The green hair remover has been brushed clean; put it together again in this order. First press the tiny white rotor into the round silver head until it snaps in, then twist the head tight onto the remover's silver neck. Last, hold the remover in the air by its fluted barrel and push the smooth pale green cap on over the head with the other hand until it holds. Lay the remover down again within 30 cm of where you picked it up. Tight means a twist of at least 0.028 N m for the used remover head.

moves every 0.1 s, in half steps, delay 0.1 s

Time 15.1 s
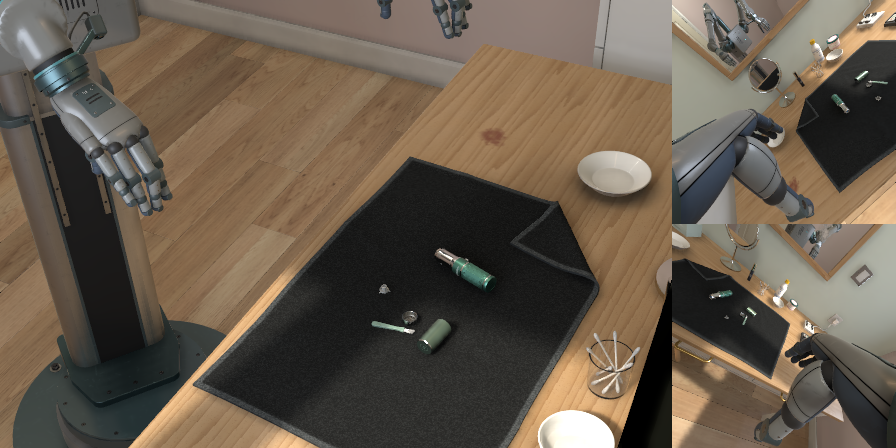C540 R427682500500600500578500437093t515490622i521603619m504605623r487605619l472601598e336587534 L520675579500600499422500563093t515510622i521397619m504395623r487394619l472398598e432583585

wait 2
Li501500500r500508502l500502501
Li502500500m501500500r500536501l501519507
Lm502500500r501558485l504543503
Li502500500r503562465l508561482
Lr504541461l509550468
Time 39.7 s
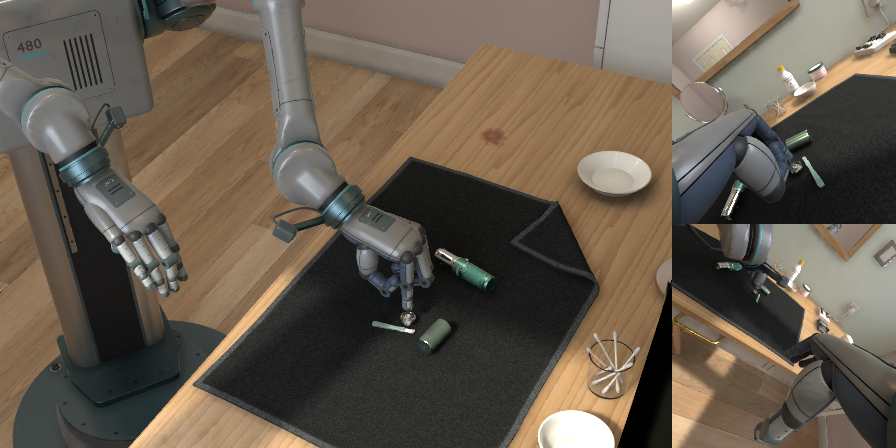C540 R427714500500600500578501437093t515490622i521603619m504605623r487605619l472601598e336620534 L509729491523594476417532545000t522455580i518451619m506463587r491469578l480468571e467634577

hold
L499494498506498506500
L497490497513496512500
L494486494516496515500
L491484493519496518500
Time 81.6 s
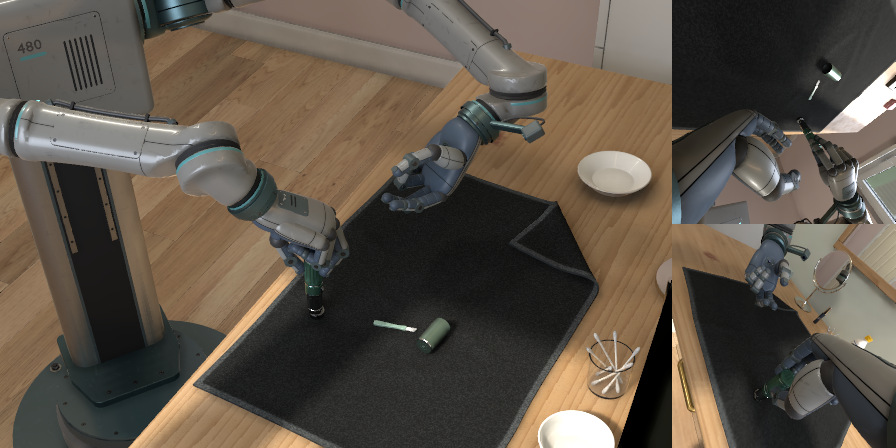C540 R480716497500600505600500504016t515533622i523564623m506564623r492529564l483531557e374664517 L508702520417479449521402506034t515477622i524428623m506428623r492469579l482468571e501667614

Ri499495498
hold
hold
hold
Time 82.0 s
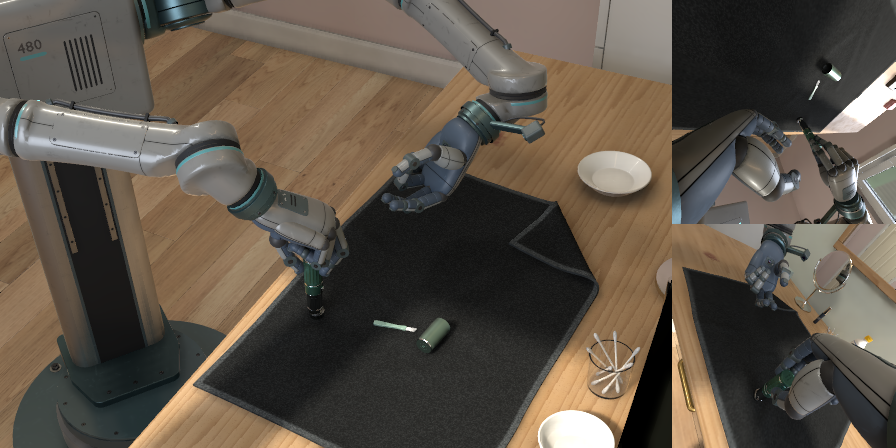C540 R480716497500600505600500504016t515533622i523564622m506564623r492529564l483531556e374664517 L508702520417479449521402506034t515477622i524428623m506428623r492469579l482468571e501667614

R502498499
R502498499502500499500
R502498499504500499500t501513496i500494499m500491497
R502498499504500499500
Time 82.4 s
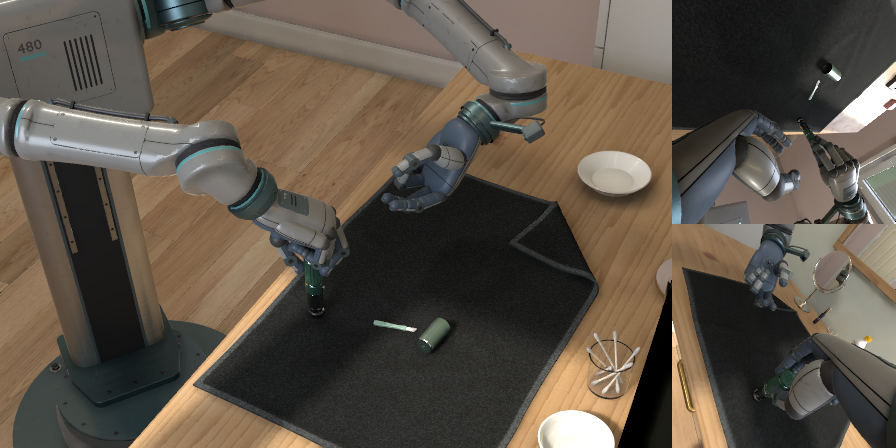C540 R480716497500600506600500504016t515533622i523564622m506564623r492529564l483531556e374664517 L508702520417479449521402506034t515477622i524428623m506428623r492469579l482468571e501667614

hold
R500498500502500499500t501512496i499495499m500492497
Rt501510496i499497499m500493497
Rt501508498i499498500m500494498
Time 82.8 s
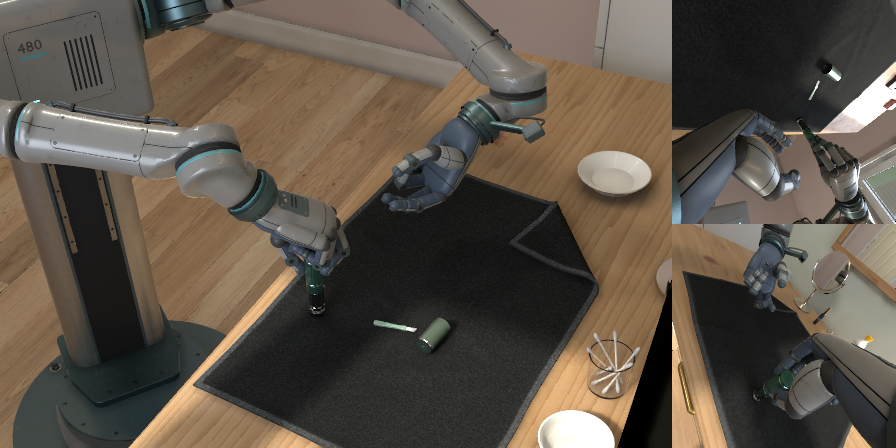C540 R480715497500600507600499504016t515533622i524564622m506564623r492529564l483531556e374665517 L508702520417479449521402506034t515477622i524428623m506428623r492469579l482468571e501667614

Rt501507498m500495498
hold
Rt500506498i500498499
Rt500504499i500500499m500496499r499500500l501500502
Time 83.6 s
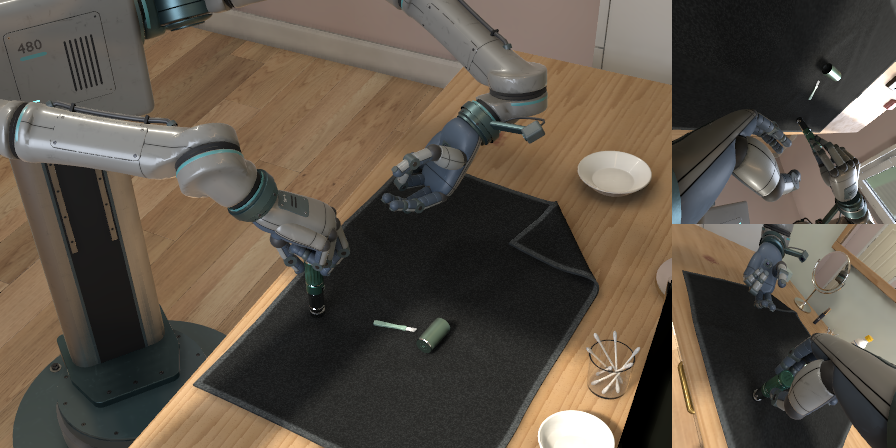C540 R480716497500600507600500504018t515532622i524565622m506564623r492530568l483531560e374665517 L508702520417479449521402506034t515477622i524428623m506428623r492469579l482468571e501667614

R499500498t501509497l501500498
R499502498t500507498
R500502500t500506498i500498500l501500500
R500502500t500508498i500497500
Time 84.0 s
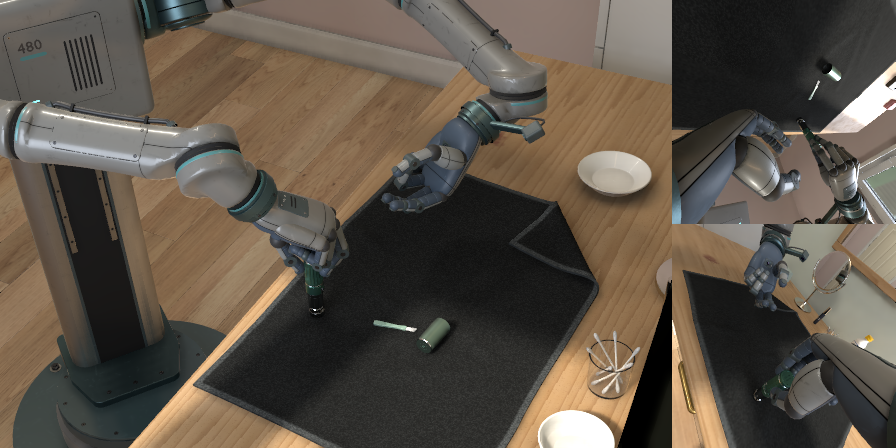C540 R480716497500600507600500504017t515532622i523564622m505564623r492529565l483531558e374665517 L508702520417479449521402506034t515477622i524428623m506428623r492469579l482468571e501667614

R500502500r500500498l501500500
R500504500t500507498
Rt500506498i500499499m501496498l501500501
Rt499504499i500500499m501496499r499500501l501500503
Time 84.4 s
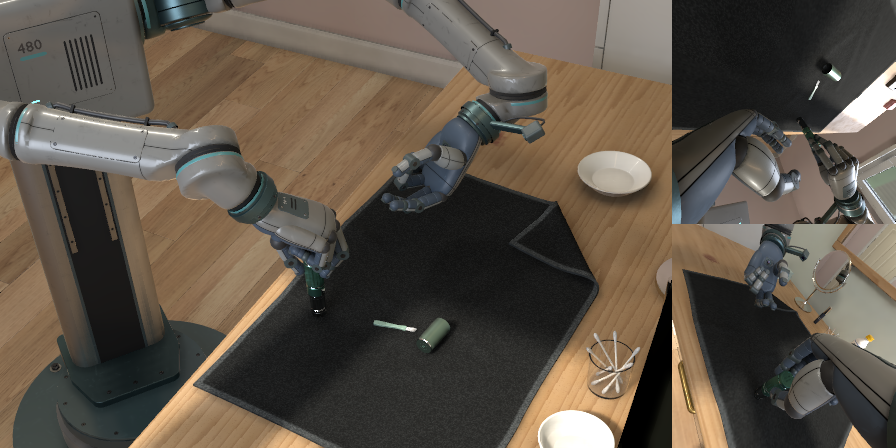C540 R480716497500600507600500504017t515532622i524564623m505564623r492529565l483531557e374665517 L508702520417479449521402506034t515477622i524428623m506428623r492469579l482468571e501667614

R500502500t499503499i500501500m501497499r499500503l500500505
Rt500504499i500499500m500496499r499500504l500500505
R500502500t500508498i499497500m499494498r500500501
R500502500r500500497l501500500
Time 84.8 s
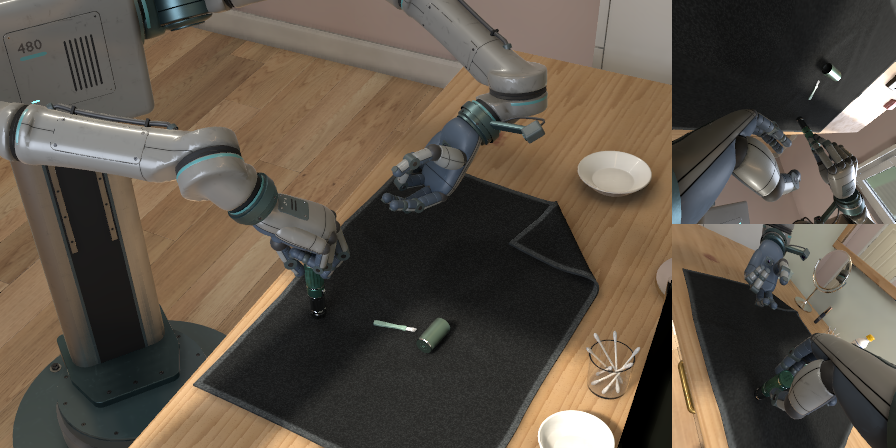C540 R480717497500600507600500504018t515532622i524565623m506564623r492529569l482531561e374665517 L508702520417479449521402506034t515477622i524428623m506428623r492469579l482468571e501667614

R500504500i499499500
R500504500t500505498m500496498r500500497
R500504500t500504499i501500500r500500499l501500501
Rt500503499m501497499r500500502l501501503
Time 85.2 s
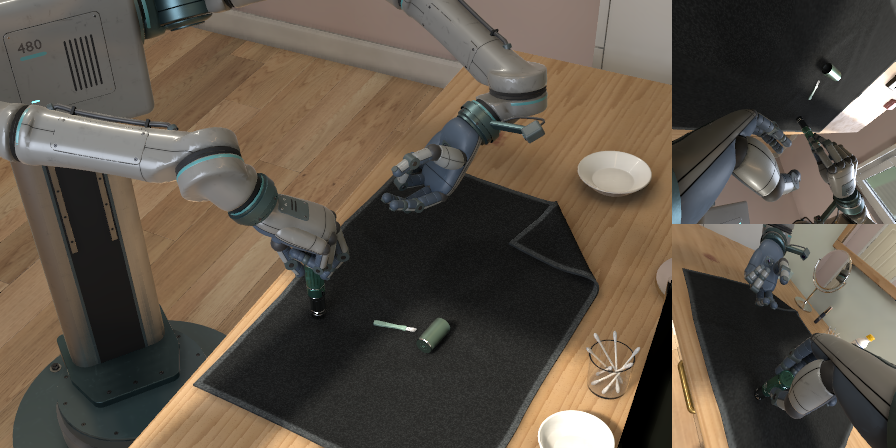C540 R480717497500600507600499504017t515532622i523565623m506564623r492529567l483531560e374665517 L508702520417479449521402506034t515477622i524428623m506428623r492469579l482468571e501667614

R500506500r500501503l501501504
Rt500504499i500499500
R500506500
R500500500
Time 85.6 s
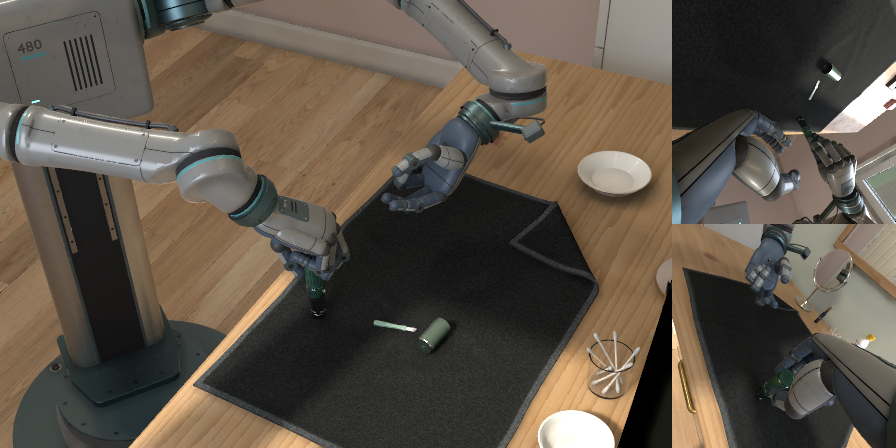C540 R480718497500600507600499504018t515532622i524565623m507564623r492530571l483531563e374665517 L508702520417479449521402506034t515477622i524428623m506428623r492469579l482468571e501667614

hold
hold
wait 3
R500502500500508500500t500503499i499500500l500500502
R500502500500516500500m499497499r499500500
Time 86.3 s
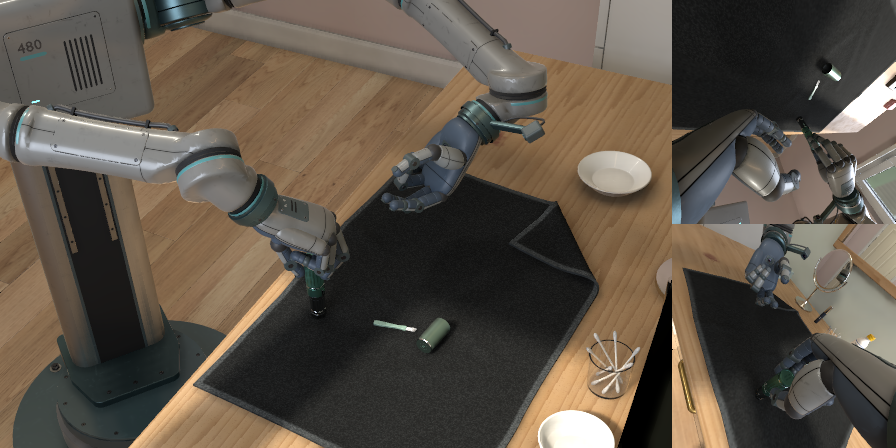C540 R480717497500600507600500504018t515532622i524565623m507564623r492530571l483531563e374665517 L508702520417479449521402506034t515477622i524428623m506428623r492469579l482468571e501667614

R500502500500524500500t500502499m499498499r499500501l500500503
R500502500500530500500r499500502
R500500500500534500500
R500500500500536500500t500506498i500498499m500497499
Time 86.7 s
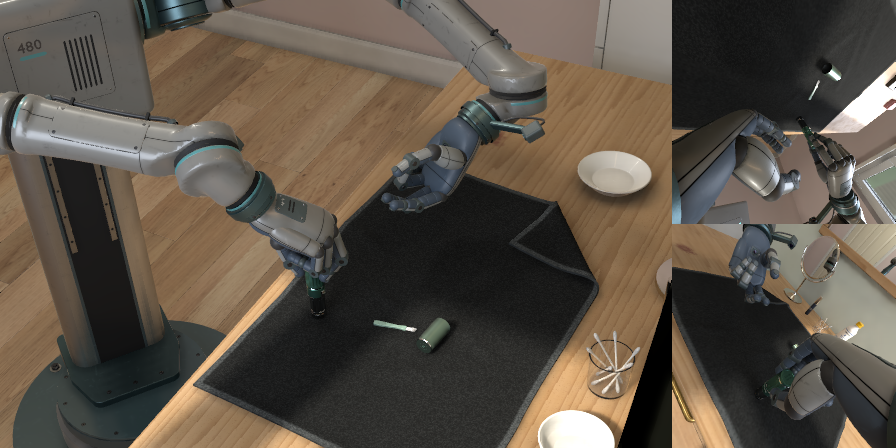C540 R480718497501600507599500484018t515531622i523566623m506564623r491530573l482531566e372658518 L508702520417479449521402506034t515477622i524428623m506428623r492469579l482468571e501667614

R501502502502536499500t500509498i500497499m500495499r500499496l501500498
R501502502502536499500t500510497i500496499m500494498l502500496
R498500501501536502500t501513496i499494499m500492497
R498500501501536502500r500499496l501500496e515468531
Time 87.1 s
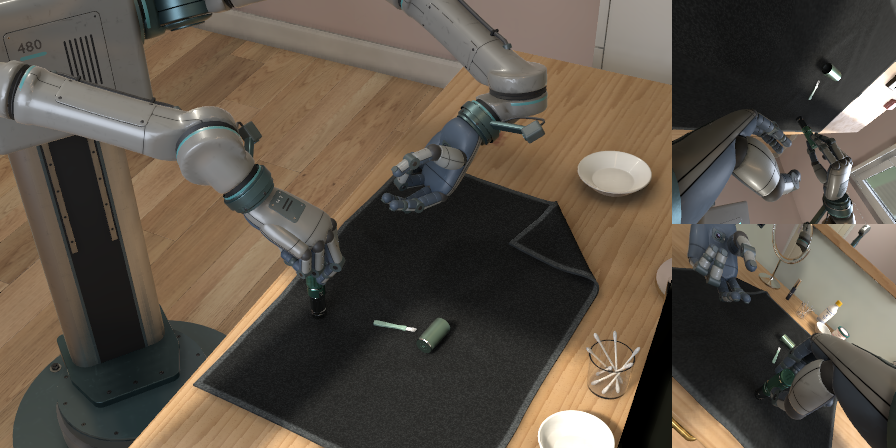C540 R480718497503600507592500461017t515533622i524565623m506564623r491530572l482531564e373651522 L508702520417479449521402506034t515477622i524428623m506428623r492469579l482468571e501667614

R500500500500530500500t501511496i499495499r500499496l501500497
R500500500500524500500t501510497i500496499m500494498r500499496l501500497
R500500500500514500500t500509497i500497499m500495498r500500496l501500497
Rt500508498m500495499r500500496
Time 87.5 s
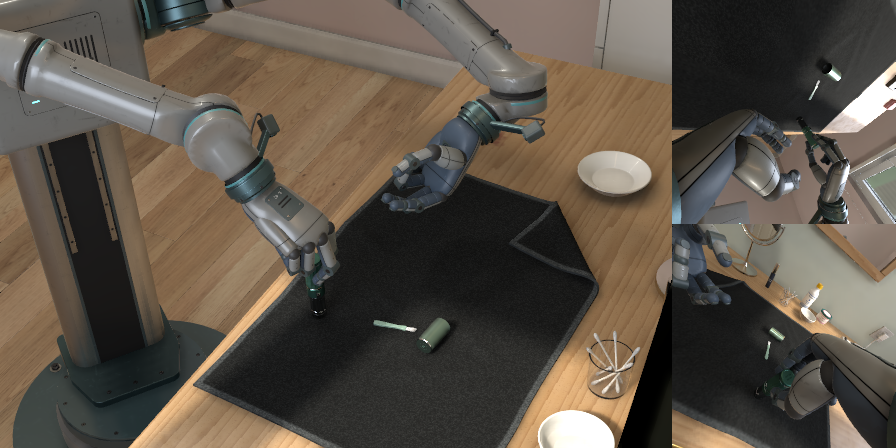C540 R480718497504600506580500440016t515533622i524565623m506564623r492528567l483531559e377644529 L508702520417479449521402506034t515477622i524428623m506428623r492469579l482468571e501667614

Rt500507498i499498500
Ri499497500
Rr500501498l500500501
Rt500506498i500498499m500496498l500500502
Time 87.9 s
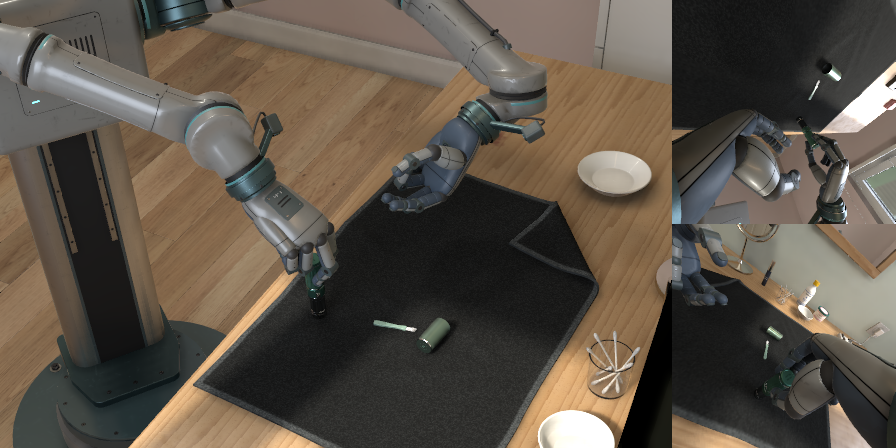C540 R480718497504600506579500439017t515533622i523565623m506564623r492528565l483531557e377644529 L508702520417479449521402506034t515477622i524428623m506428623r492469579l482468571e501667614

Rm500495498r500501501l501500503
Rt501511497i500496499m500493497
Rt502517494i499492498m500490496r499500499
Rt503524490i498488497m499486494l501500500
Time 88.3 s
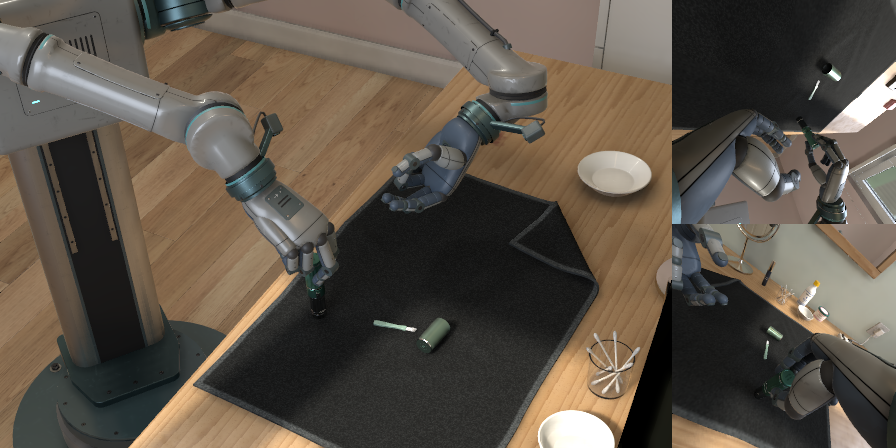C540 R480718497504600506579500439016t515533622i524565622m506564623r492529566l483531559e377644529 L508702520417479449521402506034t515477622i524428623m506428623r492469579l482468571e501667614

Rl500500499
R500496500i498489497r500500497
R500492500t502522491m500488495
R500488500t502521491i499490498
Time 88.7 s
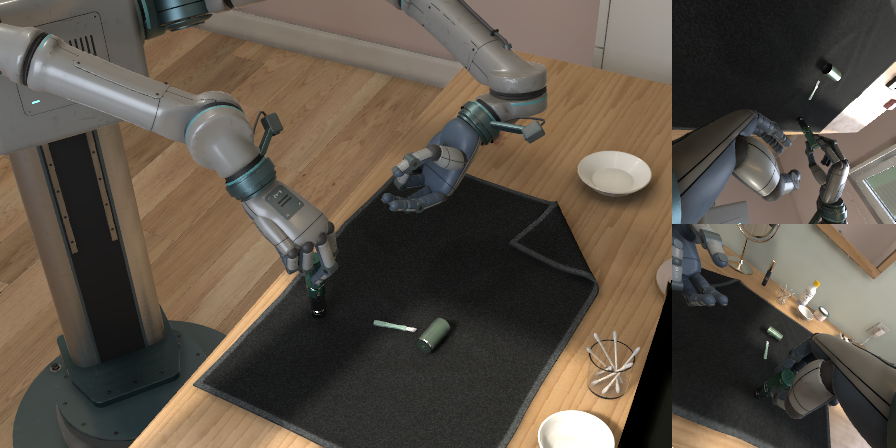C540 R480717497504600506579500439015t515534622i524564622m505563623r492529565l483531557e377644529 L508702520417479449521402506034t515477622i524428623m506428623r492469579l482468571e501667614

R500486500
R500486500t502520492i499491498m500489495l501500500
R500488500t502518493
R500492500t501516494i498493498m500490496
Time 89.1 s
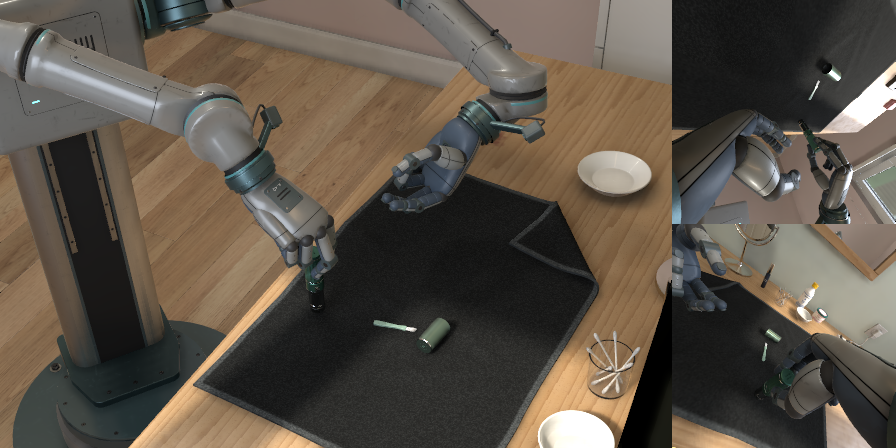C540 R480714497504600506579500439015t515533622i524564623m506563623r492529564l483530557e376643529 L508702520417479449521402506034t515477622i524428623m506428623r492469579l482468571e501667614

Rt501515494m500491496
R500498500t501514495i499494499
Rm500491497
Rt501515494i499493498
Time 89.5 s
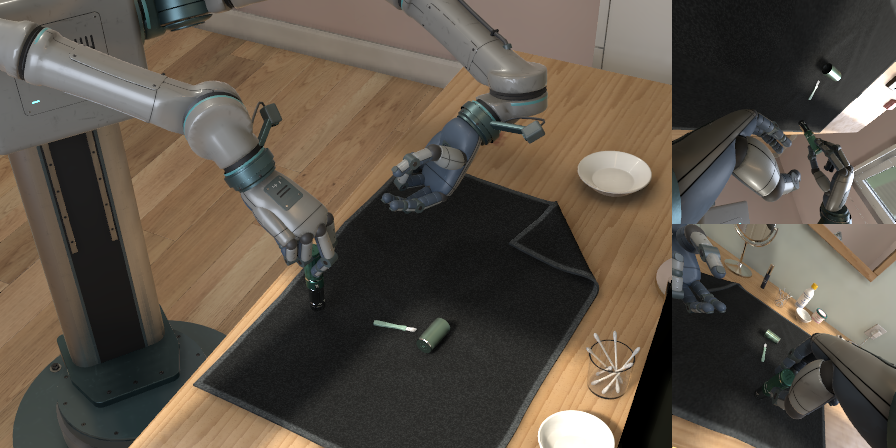C540 R480714497504600506579500439016t515533622i524565623m506563623r492529564l483530557e376643529 L508702520417479449521402506034t515477622i524428623m506428623r492469579l482468571e501667614

hold
Rt501513495i499494498m500491496
Rt501513496
R500498500502500499500t501516494i499492498m500490495 Lt500499500i500501500m500501500
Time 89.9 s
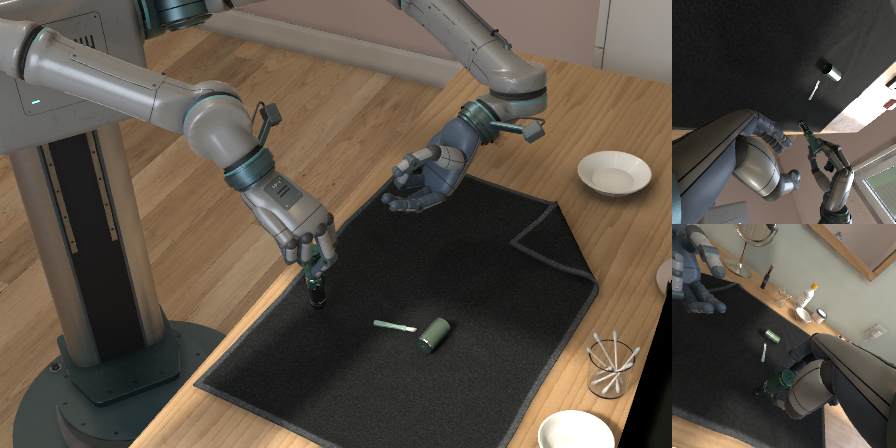C540 R480714497504600506579500439016t515533622i524564622m506563623r492529564l483530557e376643529 L508702520417479449521402506034t515477622i524428623m506428623r492469579l482468571e501667614

R497494499506502494500t502519493i498491498m500489495 Lt500495499i499500500m500502499r500500499l500500499
R492490496512506487500t502521492 Lt500499500i500501500m500501500l501500500
R489484493519508482500t502522491m499488495 Lt500495499m500502500
R488480491524508478500t502521492 L497500499t500502501m500500501l500500501
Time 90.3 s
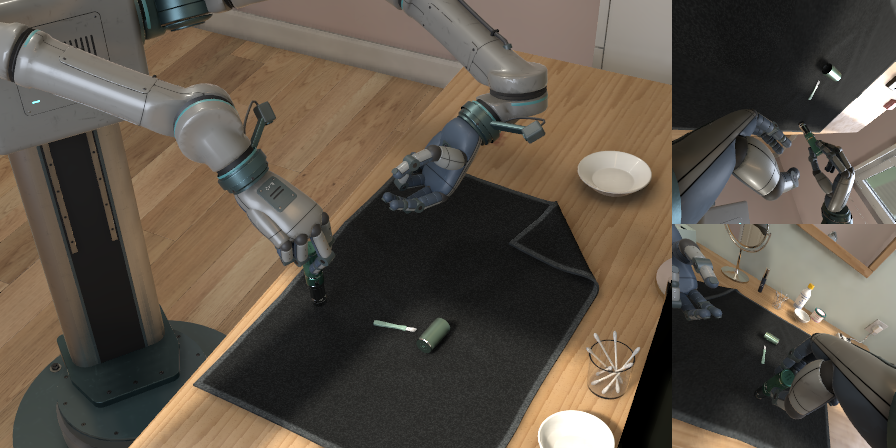C540 R479712497513598515577499436015t515533622i523564622m506563622r492529564l483530557e372642526 L508702520417479449521402506030t515474621i524428623m506429622r492468578l482468570e501667614

R487482492523508477500t502520492m499489496 L494498494503500501500t500496499m500501499l501500500
R487482492523510477500t502519493i499491498 L487494488t500503500m500499500l500500501
R487480494525510476500t501518493m500490496 L482494485503502501500t500502500
R487482494525510476500t501517494i499492498 L482494485503502503500
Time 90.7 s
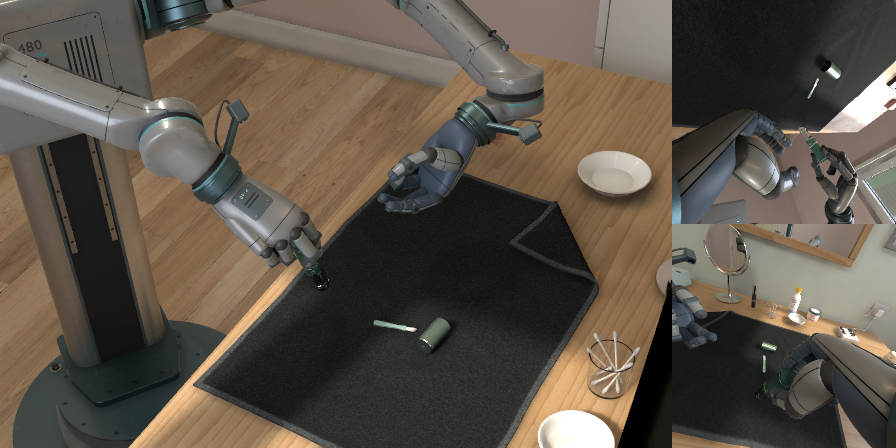C540 R477708496529591528573498431015t515533622i524564623m505563623r492529564l483530557e365642521 L506702519417479449521402505029t515473621i524429623m506429622r492468578l482468570e501666614

R487484492523510477500t501516494 L482494485503500503500
R487482492523508477500t501515494i499493498m501491496 L482494485503500503500
R487482494525508476500t501514495 L482494485505500502500
R487484494525510476500i499494499 L481494483
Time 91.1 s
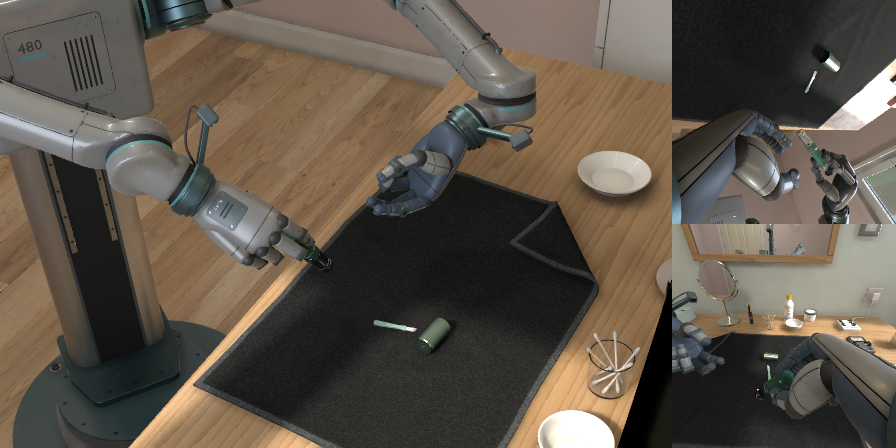C540 R475703495549576543567499425016t515533622i524564622m506563623r492529564l483530557e353646514 L502700515417479449524403501032t515475622i524429623m506429623r492468578l482468571e500665611

R487484494525510476500t501516495 L482492485503502501500
R488482496525508476500t501517494i499493498 L483492487503502503500
R487484494523508477500t501516494i499493498 L484494485503500503500
R489484493523510477500t501514495i499494499m499491497 L483494483503500503500
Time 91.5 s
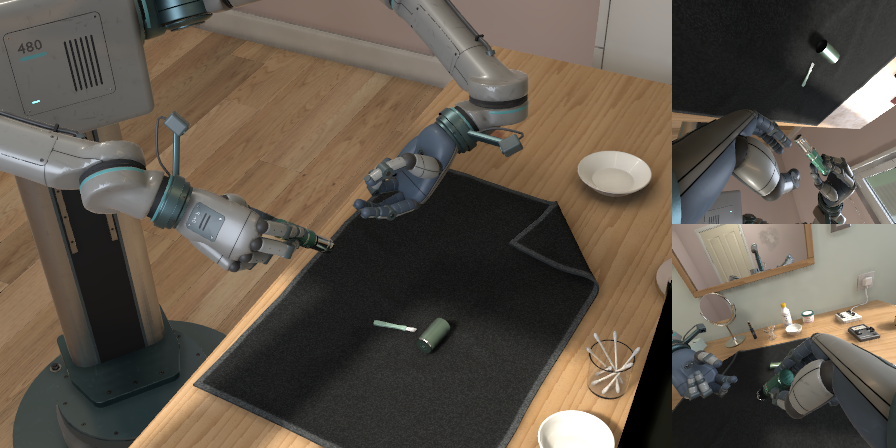C540 R473699494565557551561502421016t514533622i524564622m506563623r492529564l483530557e344652510 L498699512417479449525403499032t515475622i524429623m506429623r492468578l482468571e500663609

R490484495525510476500t502514495 L482494485
R488486496525510476500t502515495 L482494485504500501500
R488486496523508477500t502514495 L482494485505502502500
R490486497520508480500t501512496i499495498m500493497 L482494485503502503500
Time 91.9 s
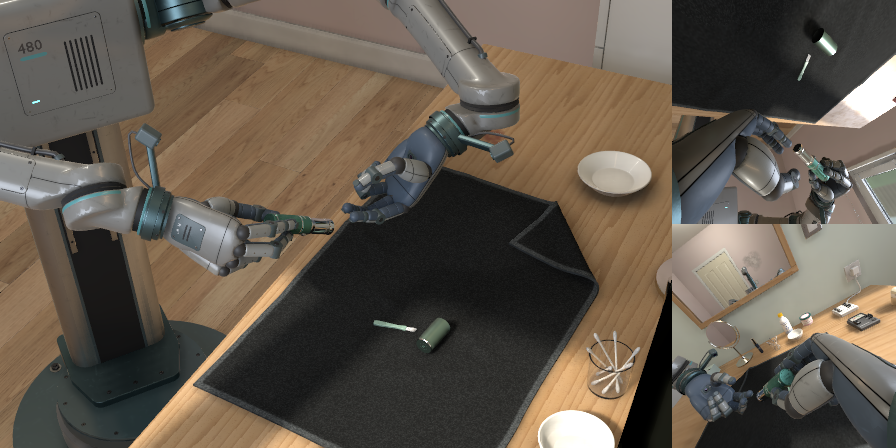C540 R471694493577534554556506417016t515533622i524564623m506563623r492529564l483530557e337661506 L494697508417479449527404496032t515475622i524429623m506429623r492468578l482468571e499662607

R492488496519508482500t501510497i499496499m500494498 L484496486503500503500
R493490498515506484500t501509497i499497499 L485494488
R493492498512504487500t501510497i499496499 L488496490503500501500
R495494498511504490500t501511496i499495499m500493497 L491496493
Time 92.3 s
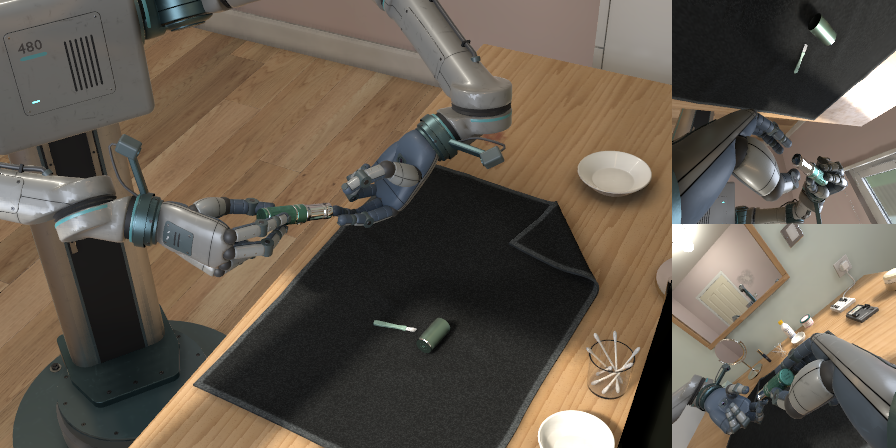C540 R469692492583519553552510415016t515533622i523565623m506563623r492529564l483530557e333668505 L490696506417479449528404494032t515475622i524429623m506429623r492468578l482468571e498661605

R497496499t501512496 L496498495
Ri500494499m500492497
Rt501513495
hold
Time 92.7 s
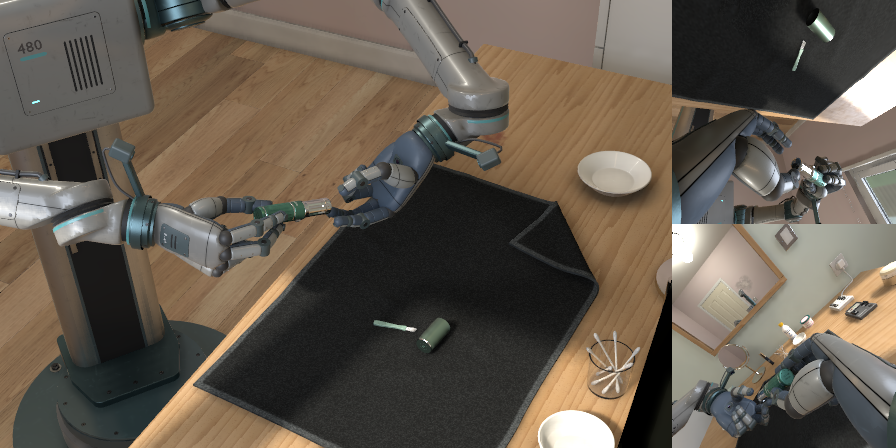C540 R469691492584515553552511415016t515533622i524564623m506563623r492529564l483530557e332670504 L490696505417479449528404493032t515475622i524429623m506429623r492468578l482468571e498661605

hold
Rt501512496 L497500497498502505500
L494498494496502508500
L488496490495500508500
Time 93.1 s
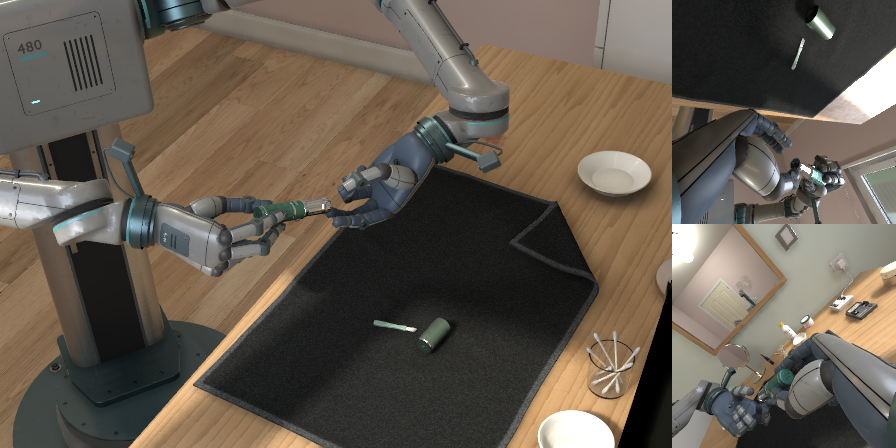C540 R469691492584515553552511415016t515533622i524564623m506563623r492529564l483530557e332670504 L489696504417476450531405494032t515475622i524429623m506429623r492468578l482468571e498662604

L483494489495500508500t500498500i500502500m500503500
L483494489
L483494489m500502500
L489496493t500497500i500499500l501500500
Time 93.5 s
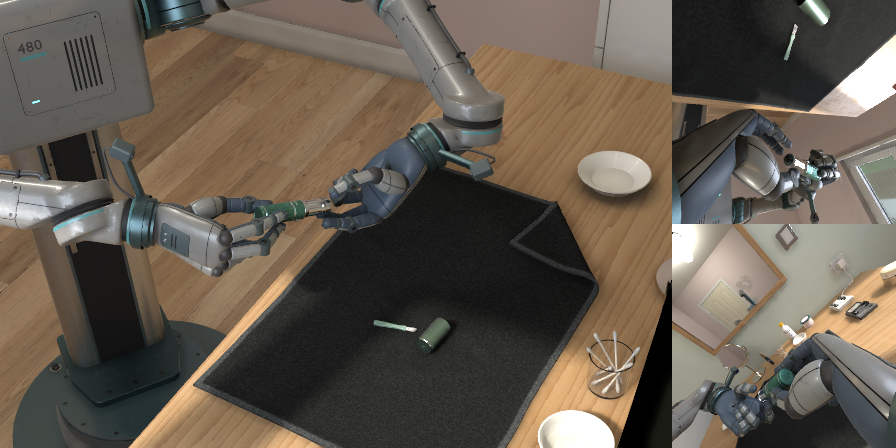C540 R469691492584515553552511415016t515533622i524564623m506563623r492529564l483530557e333670504 L486694502418472450535406496028t515474622i524430623m506431623r492468578l482468571e498662603

Lt501492498i499502500m500503499r500501497l501500498
Lt500499500i500498500m500501500r499500500l500499500
Lt500494499i499502500m500504499r500501498l500500499
Lt499504502i500501501m500498501r500500501l500499502
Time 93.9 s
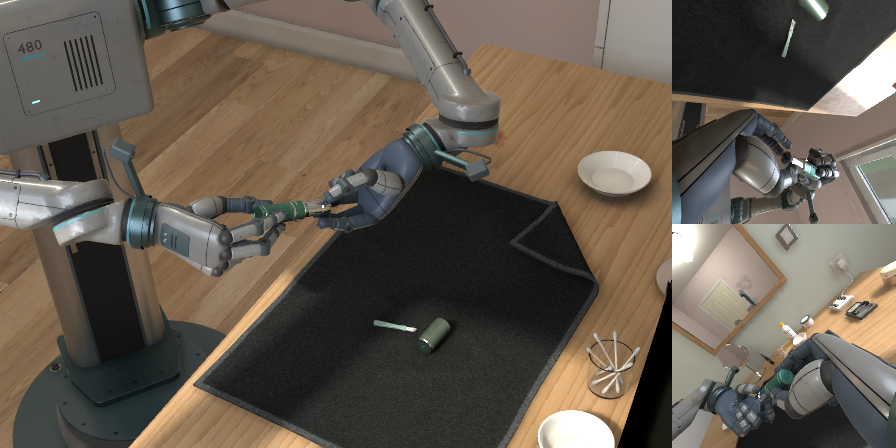C540 R469691492584515553552511415016t515533622i524564623m506563623r492529564l483530557e333670504 L485694502418472450535406497023t516470621i523430623m506433622r491469577l482468570e498662603

Lt499504501
hold
L500498500
L497496499t500495500i500507499m500505500
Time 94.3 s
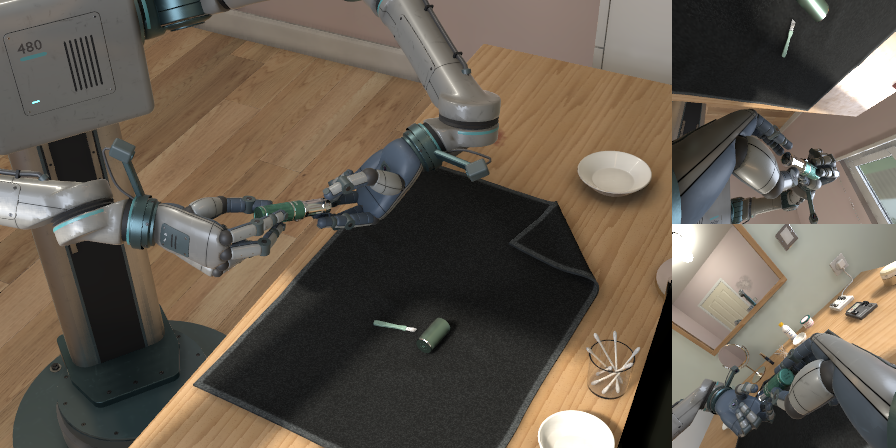C540 R469691492584515553552511415016t515533622i524564623m506563623r492529564l483530557e333670504 L485694502418472450535406497027t515473622i523432624m506431623r492469578l482467571e498662603

hold
Lm500505500
Lt501498499m500501499l501500500
Lt501494498i500504500m500503499r500501497l501501497
Lt501496499i500502500m500501499r500501496l501501496
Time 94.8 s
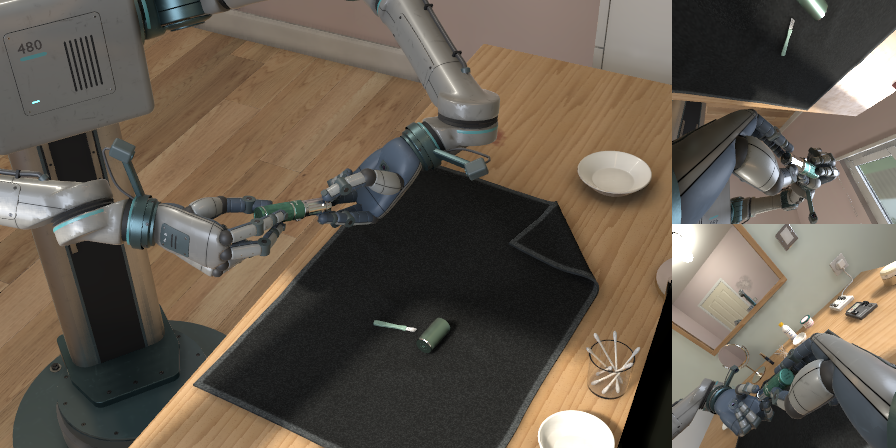C540 R469691492584515553552511415016t515533622i524564623m506563623r492529564l483530557e333670504 L485694502418472450535406497017t515469622i524438623m506436623r492469578l482467570e498662603

Lt500497499r500501496
Lt500497499i499503499m500502499r500501496l501501497
Lr500501496l501500497
Lt500496499r500501496
Lm500502500l501500498
